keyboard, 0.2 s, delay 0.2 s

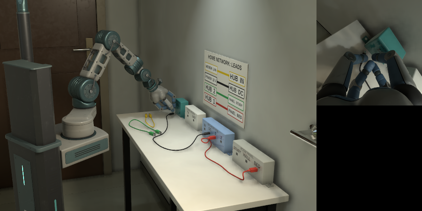R 66 621 2104, 58 78 25, 40 0 -92, 17, tips 0 -18 158, 22 0 157, 0 18 158, 7 0 143. Base. Camera 666, 0 28 96, 100 0 0

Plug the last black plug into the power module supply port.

> a1 f5 w4 q7
